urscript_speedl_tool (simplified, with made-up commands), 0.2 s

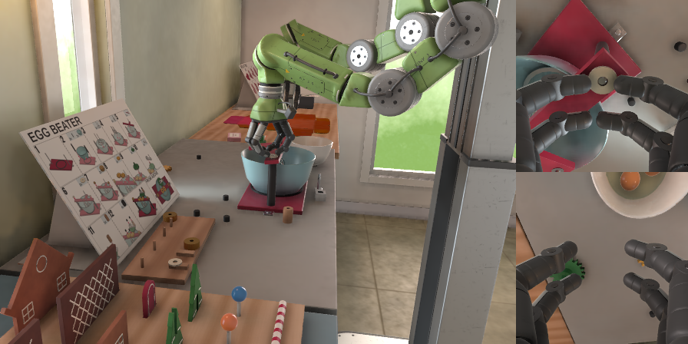R 119 262 1587, 0 100 0, -30 0 -95, 43, tips 19 -30 146, 18 29 147, -18 30 147, -18 -30 147. L 37 308 1097, 0 100 0, -81 0 -58, 18, tips 18 17 131, 18 -17 130, -18 -16 129, -18 3 129. Base. Camera 1269, 1 31 95, 100 -3 0

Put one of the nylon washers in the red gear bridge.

right: speedl(in_tool([0.000, 0.000, 0.000, 0.00, 0.00, 0.00]), a=5)
right: rq_move(167)
right: set_thumb([0.000, 0.000, 0.000])
right: set_index([0.000, 0.000, 0.000])
right: set_middle([0.000, 0.000, 0.000])
right: set_ring([0.000, 0.000, 0.000])
left: speedl(in_tool([-0.001, 0.000, 0.008, 0.00, 0.00, 0.00]), a=5)
left: rq_move(222)
left: set_thumb([0.000, 0.020, 0.009])
left: set_index([0.000, -0.016, 0.010])
left: set_middle([0.000, 0.000, 0.000])
left: set_ring([0.000, 0.000, 0.000])
set_base([0.000, 0.000, 0.00])
